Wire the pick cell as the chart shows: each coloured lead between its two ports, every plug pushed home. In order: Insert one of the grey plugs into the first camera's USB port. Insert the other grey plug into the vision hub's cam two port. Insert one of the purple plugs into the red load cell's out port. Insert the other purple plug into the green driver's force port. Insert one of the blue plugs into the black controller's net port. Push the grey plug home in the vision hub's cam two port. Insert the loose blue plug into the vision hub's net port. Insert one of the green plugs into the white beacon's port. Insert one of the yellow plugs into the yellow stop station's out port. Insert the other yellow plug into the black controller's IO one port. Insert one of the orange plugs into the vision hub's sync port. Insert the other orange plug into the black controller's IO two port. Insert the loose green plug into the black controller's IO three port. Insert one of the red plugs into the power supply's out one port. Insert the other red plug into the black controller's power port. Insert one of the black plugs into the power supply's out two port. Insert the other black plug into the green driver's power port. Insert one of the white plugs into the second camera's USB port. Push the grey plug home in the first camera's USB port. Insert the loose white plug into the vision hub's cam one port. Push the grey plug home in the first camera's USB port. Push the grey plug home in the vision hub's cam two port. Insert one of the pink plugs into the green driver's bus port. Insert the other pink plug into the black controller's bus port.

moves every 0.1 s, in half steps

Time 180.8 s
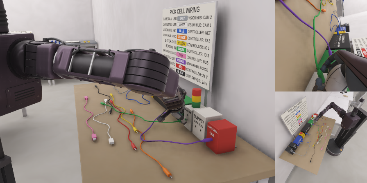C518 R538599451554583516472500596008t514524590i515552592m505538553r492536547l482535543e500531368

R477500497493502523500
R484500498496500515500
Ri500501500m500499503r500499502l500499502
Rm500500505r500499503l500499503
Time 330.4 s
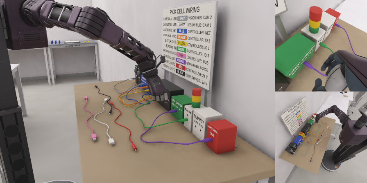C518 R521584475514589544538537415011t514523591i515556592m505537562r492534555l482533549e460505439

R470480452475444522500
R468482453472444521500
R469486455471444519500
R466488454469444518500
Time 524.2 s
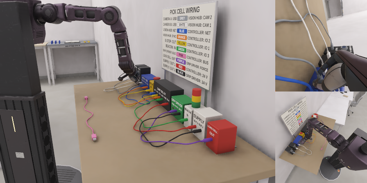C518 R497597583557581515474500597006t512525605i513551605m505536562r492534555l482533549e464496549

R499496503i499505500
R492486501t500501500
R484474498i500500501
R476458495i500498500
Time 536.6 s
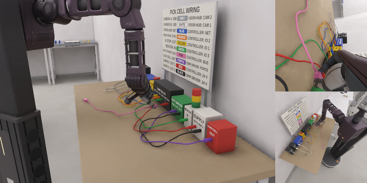C518 R511592477557581516473500596005t511528605i513552606m506538552r492536547l482535543e487489452

hold
hold
hold
hold
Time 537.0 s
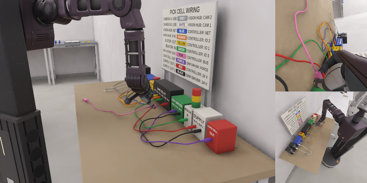C518 R511592477557581516473500596005t511528605i513552606m506538552r492536547l482535543e487489452

R509504505501502502500
R519508507503502501500
R529514511505504502500
R536518512505504502500
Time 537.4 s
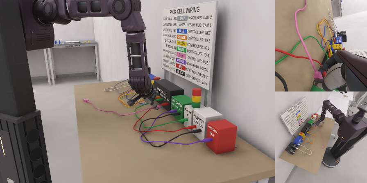C518 R515594478556581517474497597005t511528605i513552606m506538552r492536547l482535543e487492452

R534516511505504502500
R524512509503504503500
R511504506
R503502503
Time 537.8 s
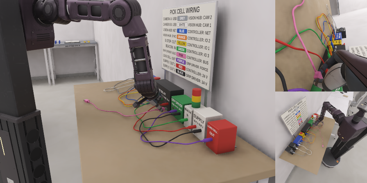C518 R520596479555582517477495597005t511528605i513552606m506538552r492536547l482535543e486496452

hold
hold
Rt503515495
R502498504
R510500507
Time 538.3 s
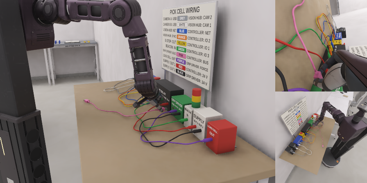C518 R520596479555581517477495597005t512528605i513552606m506538552r492536547l482535543e486496452

R517500508
R521500508
R521500508
R519502509
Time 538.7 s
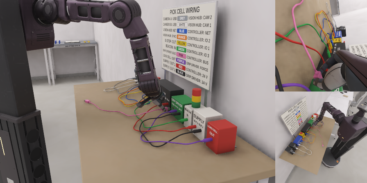C518 R524597481555581517477495597005t512528605i513552606m506538552r492536547l482535543e486497452

R516502506502498499500
R513500505
R509498505
R507498506
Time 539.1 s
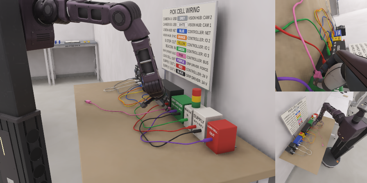C518 R527597481555581519476494597005t512528605i513552606m506538552r492536547l482535543e486499452

R504498505
R506498504
hold
Rt502516494i503484494
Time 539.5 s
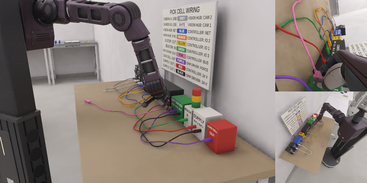C518 R528597482555581519476494597005t513528605i513552606m506538552r492536547l482535543e486500452

Rt501519493i503481493m500499501
Rt502522491i504479491
Rt502524489i505476489
Rt503530485i506471485
Rt504533482i507467481
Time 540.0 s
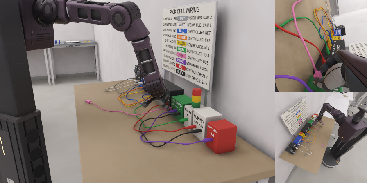C518 R528597482555581519476494597003t513529604i513552606m506537553r492536547l482535543e486500452

R503498503
R506500504497498499500
R511500504497496499500
R512500503497494499500
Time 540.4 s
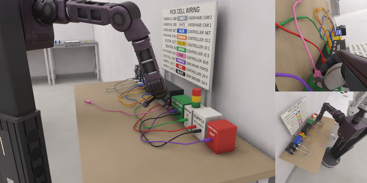C518 R528597482555581518474495597003t514529604i513552606m506537553r492536547l482535543e486500452

R515498504497494499500
R515500504497494499500
R516498506497494499500
R519500507
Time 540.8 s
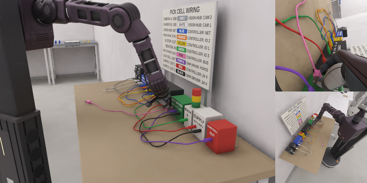C518 R529597482554582520470497595003t515530604i513552606m506538553r492536547l482535543e486501452

R521498508499498498500
R523500507t500532483
R523500507
R520500506499500498500t501532483
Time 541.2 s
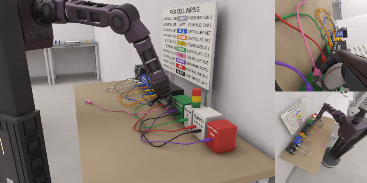C518 R531597483554582520469497595002t516530604i514553606m506538553r492536547l482535543e486502452

hold
hold
R504500505504510498500
R497500503506516499500t500525488i505473487
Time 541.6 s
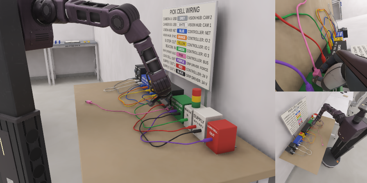C518 R531597483554582520470497595002t517530604i514552606m506538553r492536547l482535543e486502452

R497500503504514500500t500509497i501490497
R497500503503508501500t501499500i500501500
R500498504t502498500i501503500
Rt501496500i500505500
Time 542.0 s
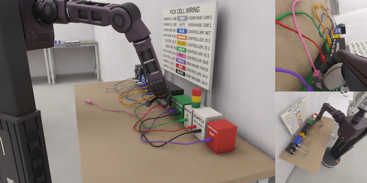C518 R531597483555581518476495597006t516527604i513554606m506538553r492536547l482535543e486501452

hold
Rt501498499i500502500
Rt500498500m500499502r500500501l500500501
R496496500t498498500i500499500m500500505r500500503l501498502
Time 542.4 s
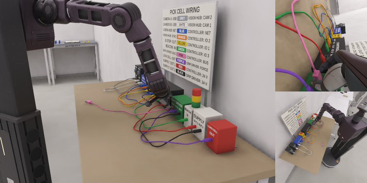C518 R531597483555581518476495597011t517524604i513558606m506537553r492536547l482535543e486501452

R488488497t497499501m500500505r500499503l500498504
R478474495t497499500m500500505r500498506l500499503
R465460491t498500500i499499500m500500504r500499503l500500502
R458452490m500500502r500500503l500500501
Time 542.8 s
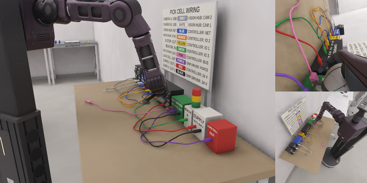C518 R527592482555581518476495597012t514523604i513557606m506537560r492535553l482533547e487495452

R461456491t499500500m500500502r500500502l500500501
R469466494l500500501
R483482497l500500501
Rm499500501r500499501l500500501
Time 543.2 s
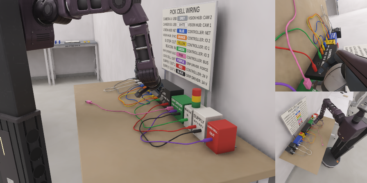C518 R522586480555581518476495597011t513523604i512556606m506537561r492535554l482533548e487486453

Rl500500501
Rm500500501l501500502
hold
R496498502 B499504500
B495513500
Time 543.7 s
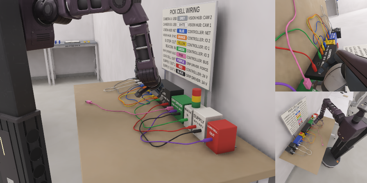C518 R521586480555581518476495597011t513523604i512556606m506537562r492534555l482533550e486486453

B492523500
B491524500
B495515500
hold
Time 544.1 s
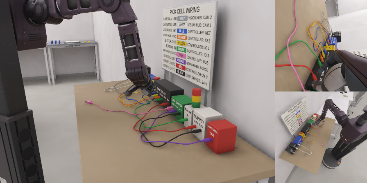C518 R511585482556581518476495597011t513523604i512556606m506537562r492534555l482533550e478486454

hold
hold
hold
hold
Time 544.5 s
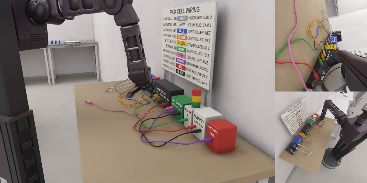C518 R514586481555582518476494597011t513523604i512556606m506537562r492534555l482533550e478486454

hold
hold
hold
hold
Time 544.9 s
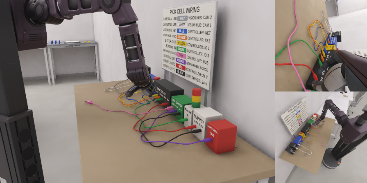C518 R513586481555581518476495597011t513523604i512556606m506537562r492534555l482533550e478486454

hold
R475490518496508511500t500497500i500502499
R450480536495518524500
R422472555493528538500t500498500i500502500
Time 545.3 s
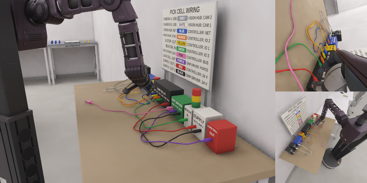C518 R509584484550585514481495598014t513521604i513557605m506537563r492534555l482533550e478482455

R404470565493532547500
R393472570495536553500
R393478570498536554500
R393488570503536556500
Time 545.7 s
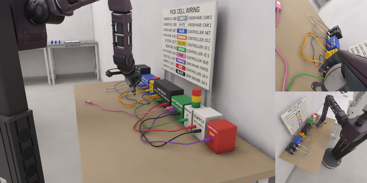C518 R489580496523597502506496600015t513520604i513559606m506537563r492534555l482533550e477473457

R395498569505536555500
R394510567509538555500
R394520567513538553500
R394530567517538552500
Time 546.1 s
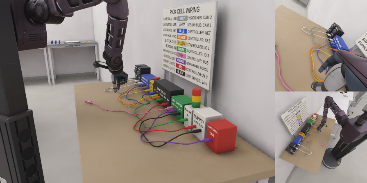C518 R469581508488599506531498595015t513520604i513559606m506537563r492534555l482533550e478479457

R393538565519538551500
R394546563522538549500
R400548560524536544500
R416542551520530535500
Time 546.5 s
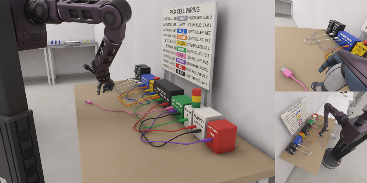C518 R448589521461588526554499584015t513520604i513559606m506537563r492534555l482533550e478501454

R436532538516522526500
R463520521509514516500
hold
hold
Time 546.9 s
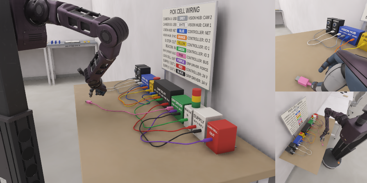C518 R439593526454581537563500578015t513520604i513559606m506537563r492534555l482533550e475513454

hold
hold
hold
R492510506
R485522511501500497500
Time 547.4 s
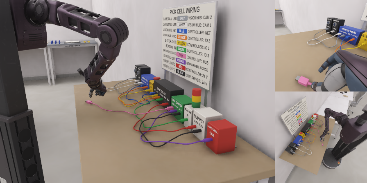C518 R439594526454581537563500578015t513520604i513559606m506537563r492534555l482533550e475513454

R477534517501502497500
R475540518
R475538518500504500500
R482530513
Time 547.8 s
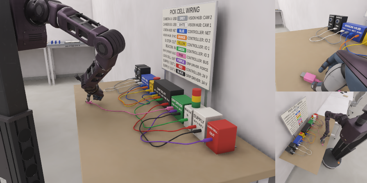C518 R435601529455581538564499576015t513520604i513559606m506537563r492534555l482533550e472523455

R487520510
R491516509
R491514509
R491514509
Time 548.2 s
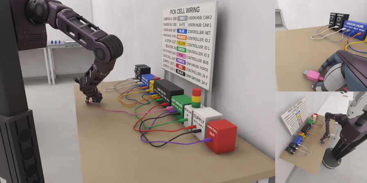C518 R433605531456581538565499576015t513520604i513559606m506537563r492534555l482533550e470527456

hold
R497504503
hold
Rt499505500i500494500
hold
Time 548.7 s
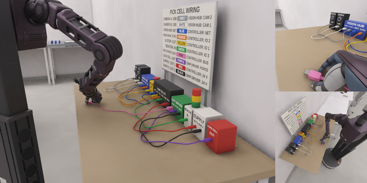C518 R433605531456581538565499576012t514522604i513557606m506537563r492534555l482533550e469529456

Ri500494500
Rt499504500i500493500
Rt499504500i500493500
Rt499504500i501492499
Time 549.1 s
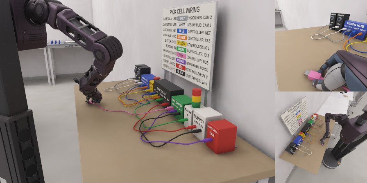C518 R433605532456581539565499576007t513525605i513553607m506537563r492534555l482533550e469529456

Rt500503499i501493498
Rt500508497i502489496m500500498r500500499l500500499
Rt500513495i502485494m500500497r500500497l500500498
Rt500514495i502485494
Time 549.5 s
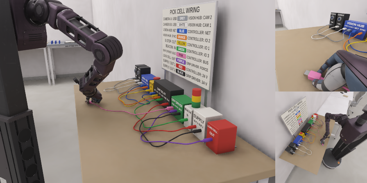C518 R433605531456581539565499576005t513526604i513550606m506537560r492534554l482533549e469529456

Rt500513496m500500497l500500498
Rr500500498l501500498
Rm500500497r500500498
Rr500500498l500500498
hold
R500498500t501517495i503483494m500500497r500500498l500500498
R508476494t502525489i505475488l500501498
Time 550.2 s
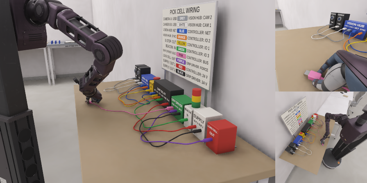C518 R433605531456581538565499576005t513526604i513550606m506537556r492533550l482533545e469529456

R523448492500502500500t503528487i506472485r500501498
R549428498500514500500t502521492i504479491m500501498
R572428509500530500500t501512496i502486495l500501499
R591446523500546500500t501515495i503483493r499501499
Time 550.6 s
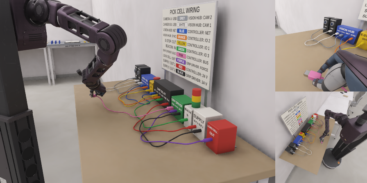C518 R441594531459581542571499570005t513526604i513550606m506538553r492534548l482534544e474517455

R604462532500558500500t502519493i504480492
R614474534500566500500t502522492i504478490
R620478527502568499500t503525490i505475488r500501499
R622484518502568499500t503527488i505473486
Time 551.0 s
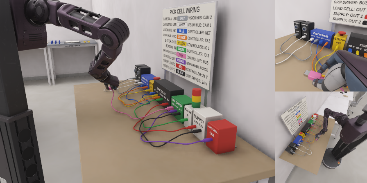C518 R463588536478581555593500537005t513527604i513550606m506538553r491535547l482535543e476514456

R622488509500566500500t503528487i505472485
R605492503500556500500
R581494499499544498500
R543498498499524498500
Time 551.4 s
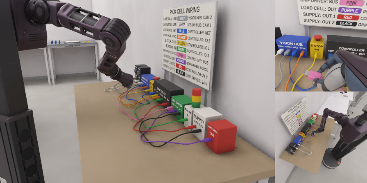C518 R484586537500581559600500501004t513527604i514550606m506538553r492536547l482535543e477515458

Rt503525489i504474487
R501500502t503518494i503481492
Rt502512496i502486495m500500499
hold
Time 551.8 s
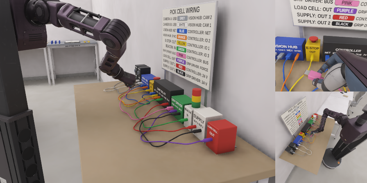C518 R486586537502581559600500497005t514526604i513550606m506538553r492536547l482535543e477515458

hold
Rt501514496 B501502498
B503510491
B507522479
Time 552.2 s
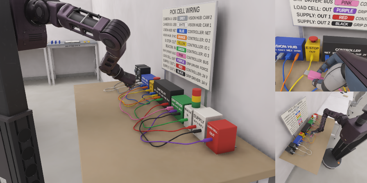C518 R486586537503581559600500496006t514526604i514550606m506538552r492536547l482535543e475515458

B512536467
B516547457
B519556449
B521560445
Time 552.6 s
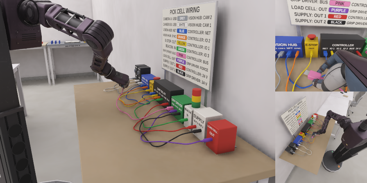C518 R477586537509581558599500485006t514526604i514550606m506538552r492536547l482535543e458515460

B521561443
B521559445
B519555448
B516547457
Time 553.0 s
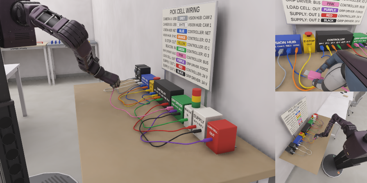C518 R466586539519581556595499469006t514526604i514550606m506538552r492536547l482535543e435515466

B512537465
B508524477
B503510490
hold
